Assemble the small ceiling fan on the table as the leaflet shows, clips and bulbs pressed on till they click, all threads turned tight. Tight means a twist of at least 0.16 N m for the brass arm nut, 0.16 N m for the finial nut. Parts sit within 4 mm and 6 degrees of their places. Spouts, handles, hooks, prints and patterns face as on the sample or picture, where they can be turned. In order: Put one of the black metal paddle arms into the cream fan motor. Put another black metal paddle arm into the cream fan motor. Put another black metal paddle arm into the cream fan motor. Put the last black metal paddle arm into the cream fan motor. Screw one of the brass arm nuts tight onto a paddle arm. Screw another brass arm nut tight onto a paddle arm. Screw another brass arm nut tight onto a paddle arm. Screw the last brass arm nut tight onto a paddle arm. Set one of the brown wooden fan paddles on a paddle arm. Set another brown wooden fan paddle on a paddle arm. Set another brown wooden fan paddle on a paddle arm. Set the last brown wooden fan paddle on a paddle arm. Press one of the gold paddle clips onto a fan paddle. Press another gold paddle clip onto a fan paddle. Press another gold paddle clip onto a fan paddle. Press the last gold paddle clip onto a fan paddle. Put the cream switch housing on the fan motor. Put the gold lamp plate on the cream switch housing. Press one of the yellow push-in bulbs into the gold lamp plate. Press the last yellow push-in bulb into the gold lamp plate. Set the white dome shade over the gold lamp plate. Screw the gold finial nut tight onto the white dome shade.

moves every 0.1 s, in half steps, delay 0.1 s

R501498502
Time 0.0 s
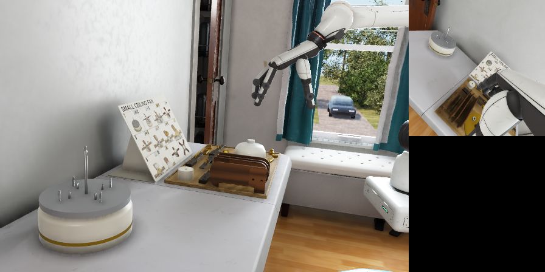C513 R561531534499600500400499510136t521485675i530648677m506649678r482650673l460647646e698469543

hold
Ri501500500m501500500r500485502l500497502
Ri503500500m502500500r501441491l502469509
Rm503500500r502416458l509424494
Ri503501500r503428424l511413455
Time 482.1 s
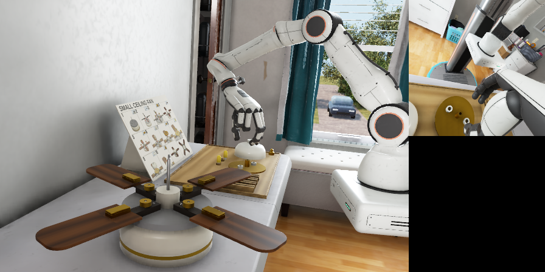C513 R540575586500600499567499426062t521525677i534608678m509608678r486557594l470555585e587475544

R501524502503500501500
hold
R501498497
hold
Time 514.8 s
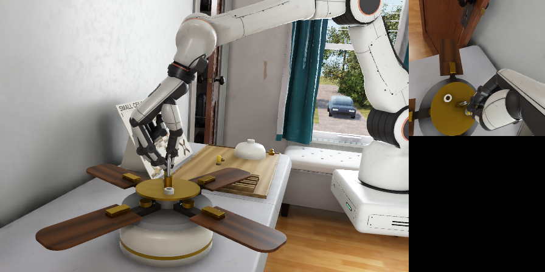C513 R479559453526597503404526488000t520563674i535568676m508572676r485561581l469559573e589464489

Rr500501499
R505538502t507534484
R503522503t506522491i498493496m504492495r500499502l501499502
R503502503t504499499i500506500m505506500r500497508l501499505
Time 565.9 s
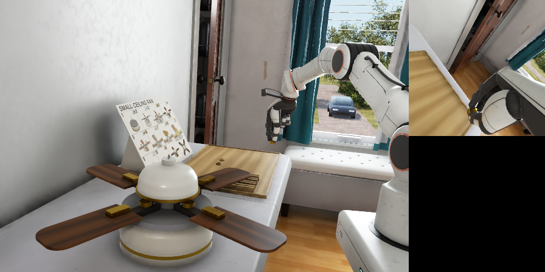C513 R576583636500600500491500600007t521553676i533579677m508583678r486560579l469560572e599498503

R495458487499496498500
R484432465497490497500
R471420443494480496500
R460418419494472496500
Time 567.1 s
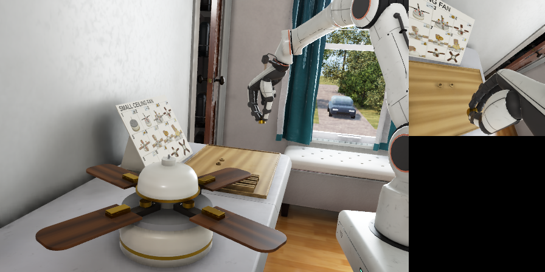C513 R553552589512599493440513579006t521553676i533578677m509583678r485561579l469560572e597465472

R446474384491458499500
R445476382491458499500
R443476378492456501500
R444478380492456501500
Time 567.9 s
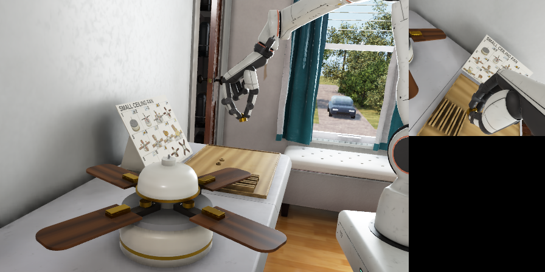C513 R529542539517598496405517526006t521553676i533578677m509583678r485561579l469560572e598454448

R446486379494456507500
R446486379494456507500
R447488381495456509500
R447490383493456509500
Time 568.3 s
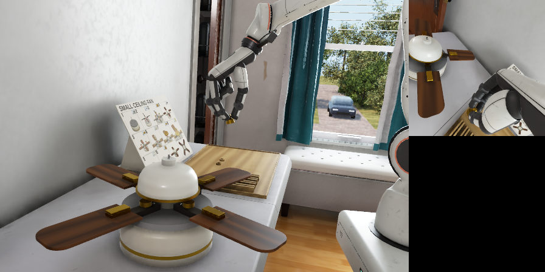C513 R517539514514599499401514493006t521553676i533578677m509583678r485561579l469560572e600452440

R449492381494456511500
R449492382494458513500
R449494382494458513500
R449494381494456513500
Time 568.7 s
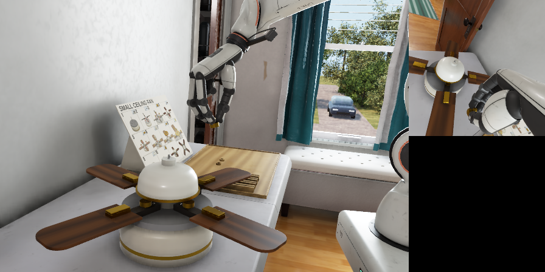C513 R505538489507600501408507461006t521553676i533578677m509583678r485561579l469560572e601451434

R449498381493456514500
R450500384493460516500
R451504386492460518500
R460506404493466516500
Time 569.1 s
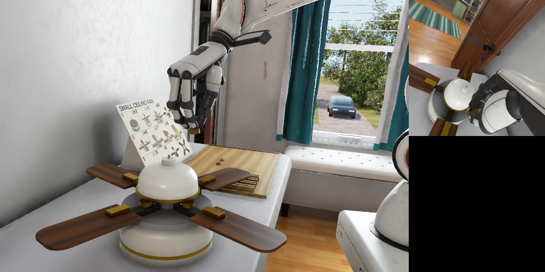C513 R493537463498600500425498434006t521553676i533578677m509583678r485561579l469560572e599451432

R467508423494474513500
R478510449495482509500
R488512468496488506500t501508498i500496499m499493496
R495506487
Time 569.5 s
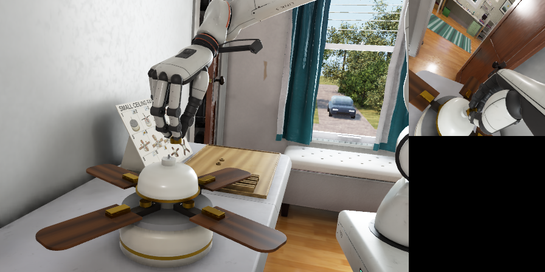C513 R485539446490599496441491420006t521553676i533578677m509583678r485561579l469560572e596452432

hold
Rt501505499i499498500m500495498
R501498502498500501500i499499500
hold
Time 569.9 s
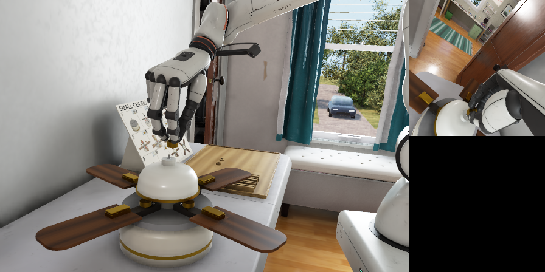C513 R485540444489599495443489419006t521553676i534578677m508582678r485561579l469560572e595452432

R502500499t500505499i499497499
R500504496503502507500
R498510494507504512500
R498516494506502510500t500506498m500496499
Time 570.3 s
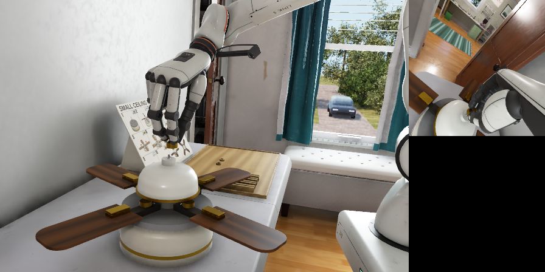C513 R484541444486599495443488419005t522553676i533578678m508581677r485561579l469560572e596452432

R499520496t500507498i500497499
R499518498501500504500t499506498m500497499
R502514499
R502506499t499505499r500501500
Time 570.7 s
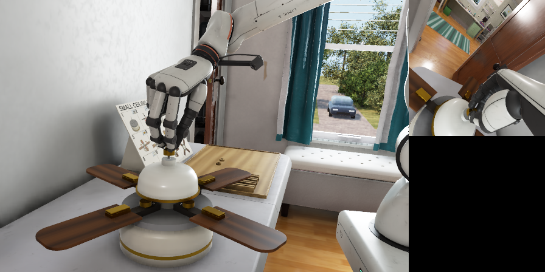C513 R483545443482598498442488419004t521554676i534577677m508581678r485561579l469560572e597452431

Ri499498500l501500501
Rm500497499
Rt500506498
Rt500504498i500499499m500498499
R500502500500506500500t500503499m500499500r500499502l501499502
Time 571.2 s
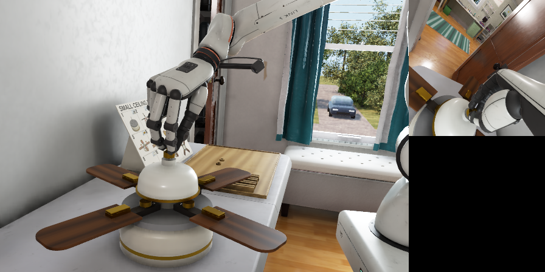C513 R483546443481598499443488419004t521553677i533577678m508580677r485561580l469560573e597452431

R500506500500516500500t500502500i500500499r500498503l501498503
R501504497500536500500t500505499i500499500m500498499r500498504l501498503
R500504496500556500500t500509497i499497499m500496498r500500501l501499501
R502504495500560500500r500501498l500501499
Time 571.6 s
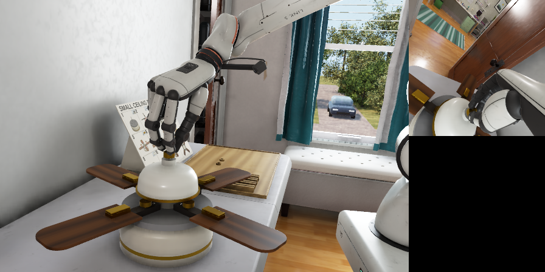C513 R483546443481598501432488428005t521553677i534577677m509581678r486559583l469558575e601451429

R502504495502556499500t501507498m500496499r500501497l500501498
R500504496502544499500t502507498r500501497l500501498
R501502497501530502500t502510497i499496499m500494498
R501502497501516502500m500495498r500501498l501501499
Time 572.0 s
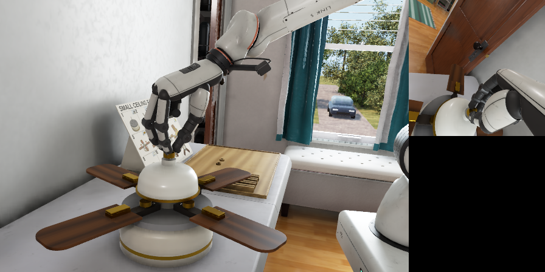C513 R483546443484598508409488460005t520553676i533577677m509581678r486560581l469559574e613450424

Rt502509497
Rt502509498i499497499m500496498
Rt502508498
Rt501507498i499498499
Rt501503499i500499500m500499500
R500500500t500499500i500501500m500501500
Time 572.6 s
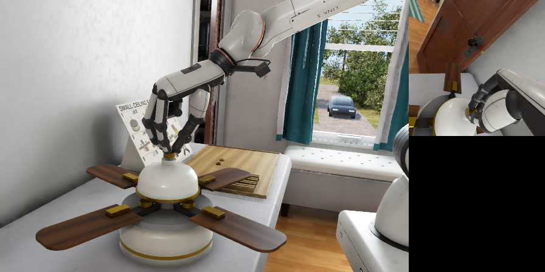C513 R483546443483598510407487466004t520553676i533577677m509581677r486561580l469560573e615450423

R500498500499500498500t500499500
Rt500498500i500502500m500502500
Rt500498500i500503500m500503500
Rt501496500i500506500m500505500r500500501l500500501
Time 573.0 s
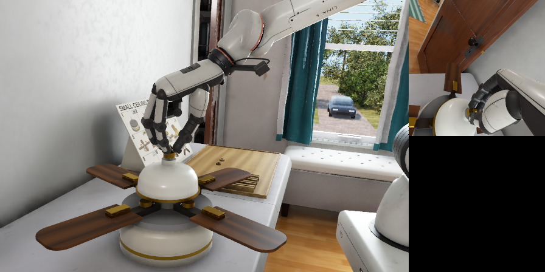C513 R483546443484598509407488466008t520551677i534578678m509583678r486561580l469560573e615450423

R499502503499482496500t501489500i500512500m500509500r500500504l500500504
R494502502494456491500t501491500m500507500r500499506l501497507
R491504504492442486500r500497510l500498504
R489504504490434485500l501497507
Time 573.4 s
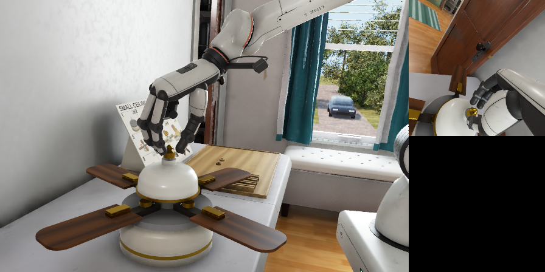C513 R482546442487599505415491448028t521542677i534590677m509591678r486560585l469558578e609450425

R492506501489432483500r500499503
R501504487491452488500r500500503l501498504
R513502467l500500502
R506498455t501502500
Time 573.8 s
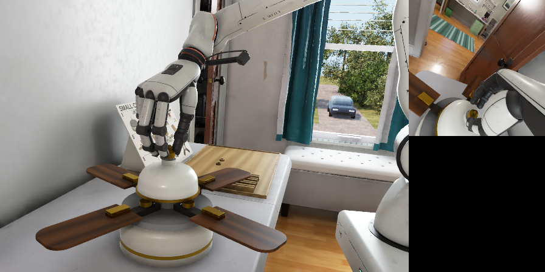C513 R482548441496600496441494419032t520538677i534591678m509592678r486558591l470555583e590453434

R485496452499500498500t502505499r500499502
R464498469t500507499l501500501
R452500493t498506499
R459500521
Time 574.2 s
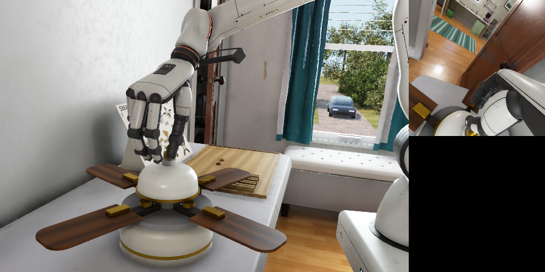C513 R478547433498600496441495419028t525542676i534591678m509592678r486557594l470556584e589453432

R472500539t498500500
R497498546t500498500
R521500543
R538498526
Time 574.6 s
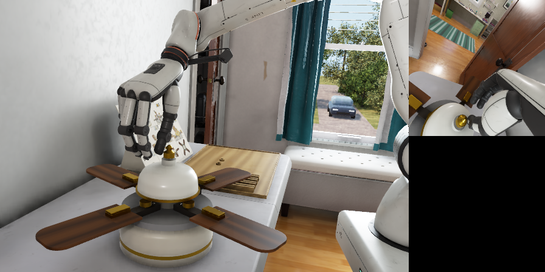C513 R474547441497600495441495419027t521544676i534591678m509592678r486557594l470555585e582456436

R547498505t501498501
R542500481t502498501
R530500462
R507500452t502502500
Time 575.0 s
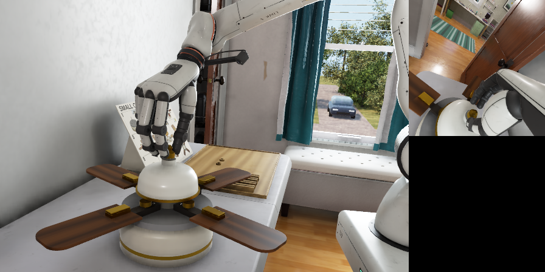C513 R482548441497600496441494419032t521538677i534591678m509592678r486557594l470555585e589454434

R484498453
R465498471t500505499
R455498494t498505499
R459500521t496503499
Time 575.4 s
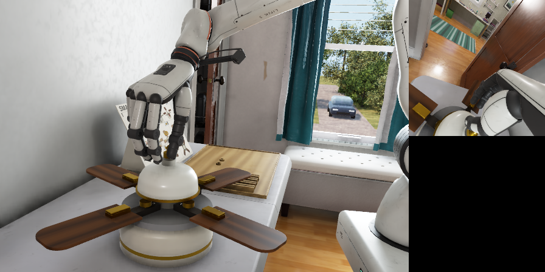C513 R478547433498600496441495419029t526541677i534591678m509592678r486557594l470555585e588453432

R471500541
R497500546t498499500
R519498544t499497500
R539498528t500497500
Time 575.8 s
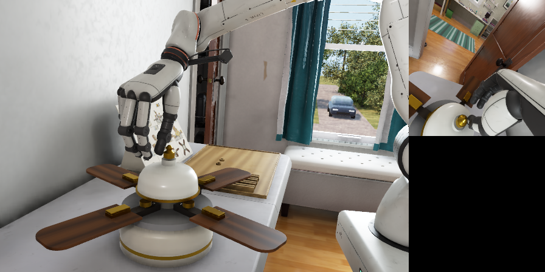C513 R474548441497600495441495419026t520544676i534591678m509592678r486557594l470555585e582456436

R547498505
R542500481t502498501
R528500463
R507500452t503501500
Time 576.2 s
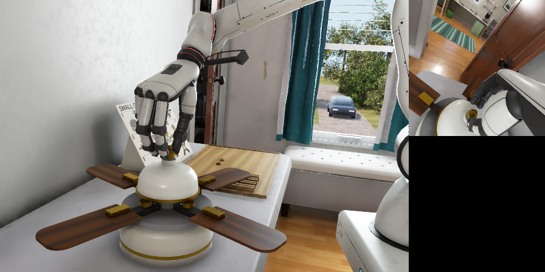C513 R482548441496600496441494419032t519538677i534591678m509592678r486557594l470555585e589454434

R485498452t503504500
R465498471t501506499
R453500495
R459500521t497503499
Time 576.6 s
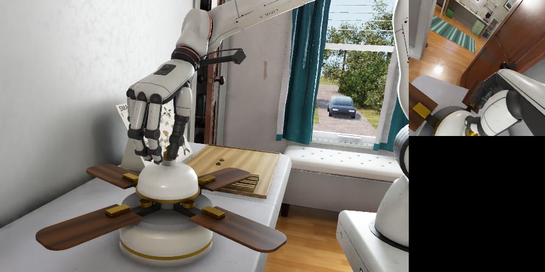C513 R478547433497600496441495419029t526541677i534591678m509592678r486557594l470555585e589453432

R472500539t496500500
R497500546t497498500
R520500546t497495501
R538496530504500499500
